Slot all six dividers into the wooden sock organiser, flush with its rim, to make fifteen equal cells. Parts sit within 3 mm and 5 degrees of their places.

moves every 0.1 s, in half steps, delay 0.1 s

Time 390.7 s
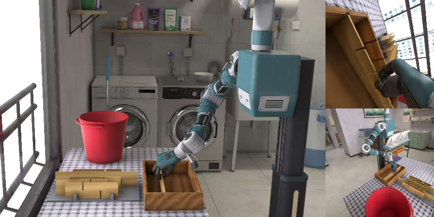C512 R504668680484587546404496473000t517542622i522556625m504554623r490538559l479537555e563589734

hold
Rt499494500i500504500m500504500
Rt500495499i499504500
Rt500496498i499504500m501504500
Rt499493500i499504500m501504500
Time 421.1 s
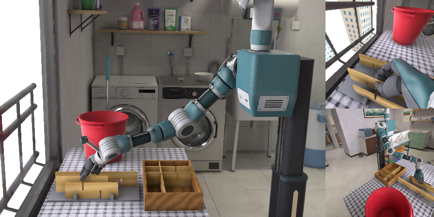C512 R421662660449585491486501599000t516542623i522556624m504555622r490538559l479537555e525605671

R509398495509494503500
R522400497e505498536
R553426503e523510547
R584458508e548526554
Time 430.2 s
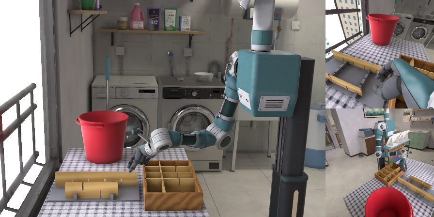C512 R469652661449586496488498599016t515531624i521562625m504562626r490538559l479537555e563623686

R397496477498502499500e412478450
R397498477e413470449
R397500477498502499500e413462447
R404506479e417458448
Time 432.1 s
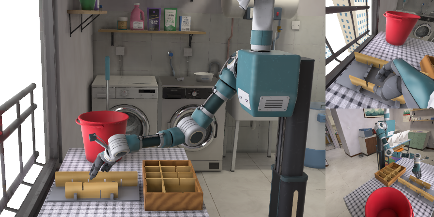C512 R433658653450587496491500600016t515531624i521562625m504562626r490538559l479537555e534613667

hold
R502514501
R501530504498500501500
R502538501
R502534499
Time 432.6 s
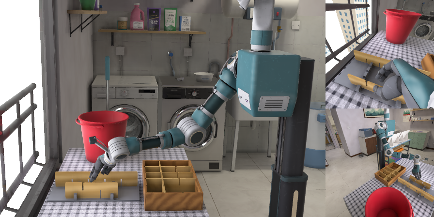C512 R433662654450587495491500600016t515531624i521562625m504562626r490538559l479537555e534613667

R502528499
R502522499
R503512497
R503504497
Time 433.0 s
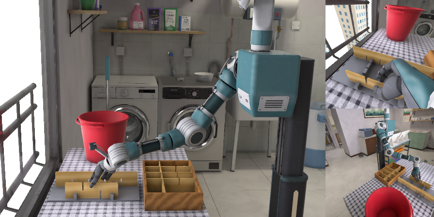C512 R433668654450587495491501600016t515531624i521562625m504562626r490538559l479537555e534613665

hold
hold
Rt500506500i500496500m500496500
Rt501514496i500492497m500492496
Rt502515496i500492497m500492496
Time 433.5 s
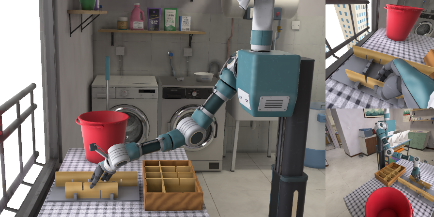C512 R433668654450587495491501600010t515534624i521560625m504560625r490538559l479537555e534613665

Rt502514496i500492497m501492496
Rt502513496i500492497m501492496
Rt502514495
hold
Rt501514495
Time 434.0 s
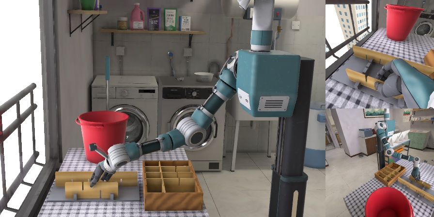C512 R433668654450587495491501600000t516541623i522556623m505555623r490538559l479537555e534613665

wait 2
R503470497504494505500
R503440495507490508500
R503410497507490508500e507504531
R504398499503492503500e499498532
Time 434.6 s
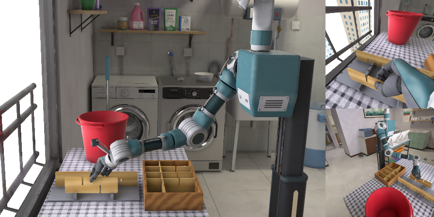C512 R433660653447585495487497599000t516541623i522556623m505555623r490538559l479537555e536614668

R512400498501486502500e505500538
R523418499500476500500e519506549
R534450502502466499500e531508560
R536474502500462500500e539508566
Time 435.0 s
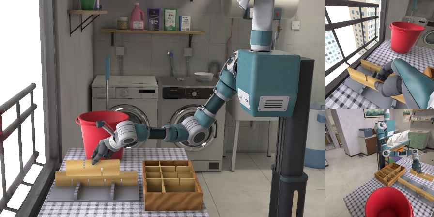C512 R436642653448584489474496597000t516541623i522556623m505555623r490538559l479537555e538614676

R538490501500460500500e541506567
R536496502500460500500e541502567
R536498502500460500500e540496569
R536498502500460500500e538490570
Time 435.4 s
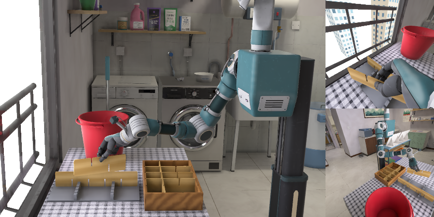C512 R443640654453585475448496585000t516541623i522556623m505555623r490538559l479537555e546616689

R536498502500460500500e534484571
R536500502500460500500e532480570
R536500502498460501500e530474570
R536500502498460501500e527468569
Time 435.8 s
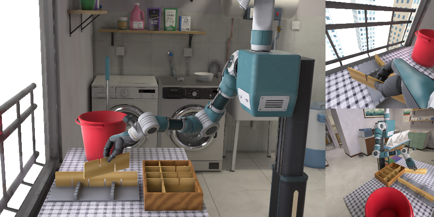C512 R450640654461585463426496568000t516541623i522556623m505555623r490538559l479537555e553613703

R536498502500460500500e522462566
R536498502500460500500e518458566
R535498500500460500500e515454562
R536500502500460500500e510448562
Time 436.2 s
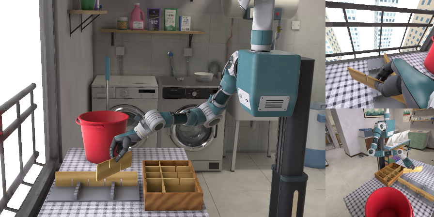C512 R458640654473584454410495544000t516541623i522556623m505555623r490538559l479537555e558606717

R536498502498460501500
R534498502498460501500
R534498500500460500500
R534498500500460500500
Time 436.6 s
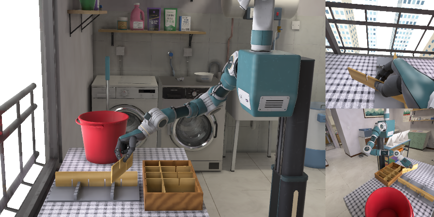C512 R465640654487584448402495517000t516541623i522556623m505555623r490538559l479537555e559595728

R534498500499460498500
R532498501500464500500
R521498500500478500500
hold
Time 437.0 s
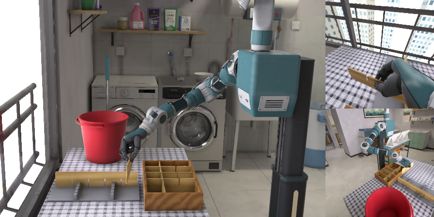C512 R472640654501584446401495491000t516541623i522556623m505555623r490538559l479537555e557583736

R504498499500498500500
hold
hold
R516500497500484500500
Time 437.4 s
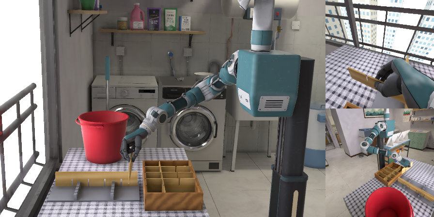C512 R472640654502584446401495489000t516541623i522556623m505555623r490538559l479537555e556581737

R529500498500468500500
R534498500500462500500
R534498500500460500500
R535498498500460500500
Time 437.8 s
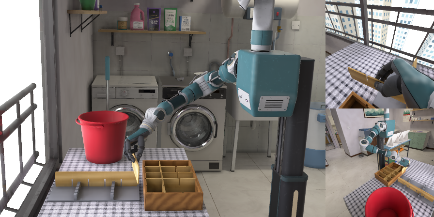C512 R478640654513584447405495469000t516541623i522556623m505555623r490538559l479537555e554575739

R534498496500460500500
R536498495500460500500
R536498495500458500500
R536498493500458500500
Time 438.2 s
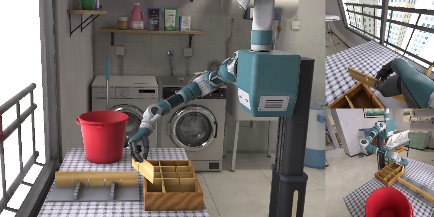C512 R485640655527584453418495443000t516541623i522556623m505555623r490538559l479537555e554575739

R536498495499460498500
R536498495499460498500
R534500496500460500500
R536500495500460500500
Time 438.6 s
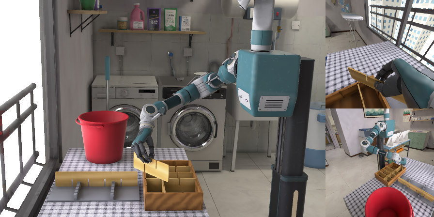C512 R493640654540584463437495422000t516541623i522556623m505555623r490538559l479537555e552577737

R536498495500460500500
R536498495499460498500
R536498495500460500500
R536500495500460500500
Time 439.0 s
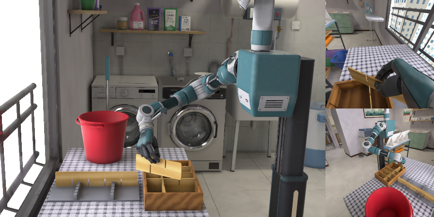C512 R500640655548584475462494408000t516541623i522556623m505555623r490538559l479537555e549580735

R536500495500460500500
R536498495499460498500
R538498495499460498500
R538500495500460500500
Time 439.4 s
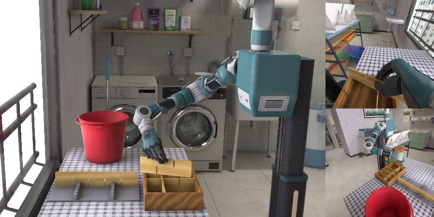C512 R507640655553584489489494401000t516541623i522556623m505555623r490538559l479537555e546582731

R536504495500462500500e478504484
R528512496500470500500
R520520496500482500500
R510516497500492500500
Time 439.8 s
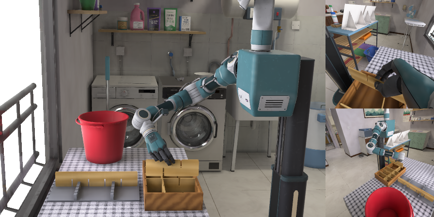C512 R514642655554584502513494401000t516541623i522556623m505555623r490538559l479537555e542584728

R506508498
hold
hold
R501512496503496503500
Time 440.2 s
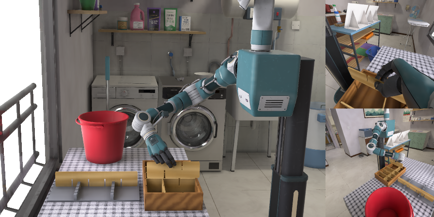C512 R514643655554584503515494401000t516541623i522556623m505555623r490538559l479537555e542585727

R502526491506494505500
R502532491506494505500
R502528493
R503516497503500503500
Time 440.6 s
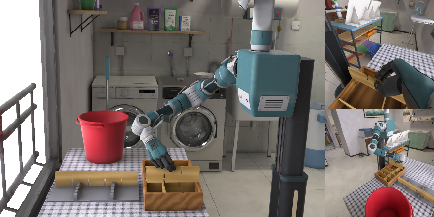C512 R514648654552585507518497402000t516541623i522556623m505555623r490538559l479537555e540587725

hold
R502500499501500502500
hold
hold
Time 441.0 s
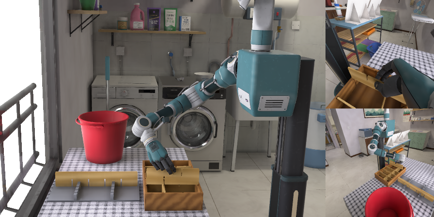C512 R514650654551586508518498402000t516541623i522556623m505555623r490538559l479537555e541588725

R502504499
R502512499
R502516499
R501516498
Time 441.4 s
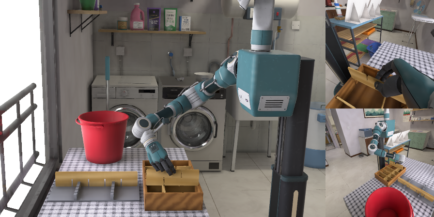C512 R514652654551586507518498402000t516541623i522556623m505555623r490538559l479537555e541588724

R503510497
hold
hold
hold
R502510499
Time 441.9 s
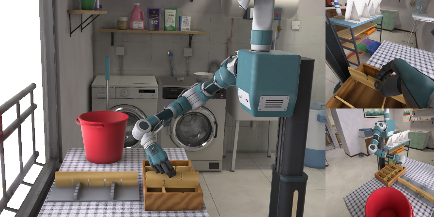C512 R514654654551586508518498402000t516541623i522556623m505555623r490538559l479537555e541589723

R502520499
R501526498
R501524498
R502526499
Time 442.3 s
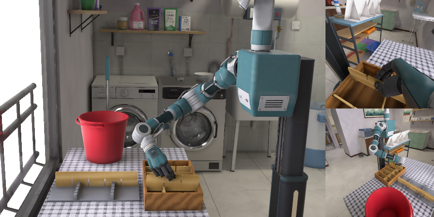C512 R514658654551586507518498402000t516541623i522556623m505555623r490538559l479537555e541590722

R502528499
R502532499
R501534498
R504532499
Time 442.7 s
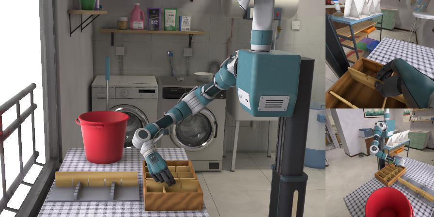C512 R514664654551585507518498402000t516541623i522556623m505555623r490538559l479537555e541593720

R504528499
R502516499
hold
hold
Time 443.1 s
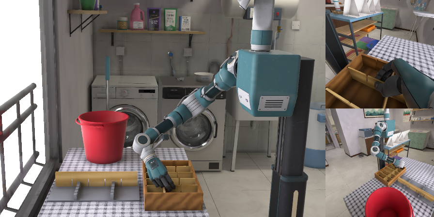C512 R514669654551585507518497402000t517541623i522556623m505554622r490538559l479537555e541595718

Rt500497500i500504500m500504500
Rt500494499i499504500
Rt500496499i499504500m501504500
Rt500493500i499504500m501504500
Rt499496501i501504500m500505501
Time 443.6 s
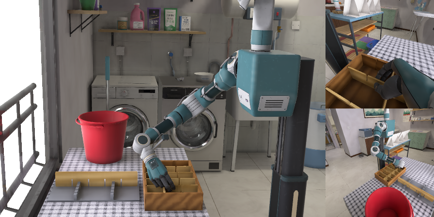C512 R514669654551586507518498402007t517537622i521559623m505558622r490538559l479537555e541595718

Rt499498501m499503501
Rm499501500
hold
hold
R501472498
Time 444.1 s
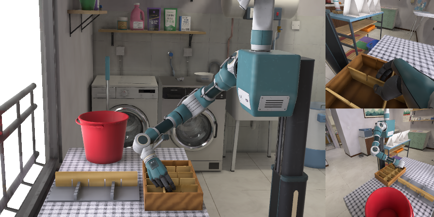C512 R514669654551586507518498402014t516534623i522563623m504562623r490538559l479537555e541595718

R498444499
R481420506498500509500t500499500m500500501e495460533
R461420516498502515500t500499501i499498501
R433444527497502526500t500498501i499496500m500499501
